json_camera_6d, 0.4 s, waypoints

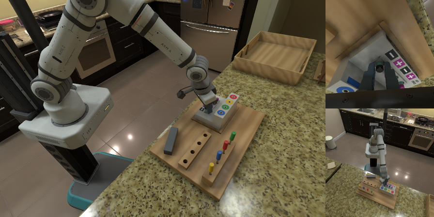R 198 0 738, 36 61 71, -30 -64 70, 17. Camera 601, -7 -72 -69
{"arm": {"position": [0.198, 0.000, 0.738], "rotation": [-0.884, 0.465, 0.044, -0.303, -0.642, 0.704], "gripper": 0.017}}

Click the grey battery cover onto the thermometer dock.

{"arm": {"position": [0.183, -0.010, 0.715], "rotation": [-0.855, 0.518, -0.029, -0.395, -0.613, 0.684], "gripper": 0.017}}
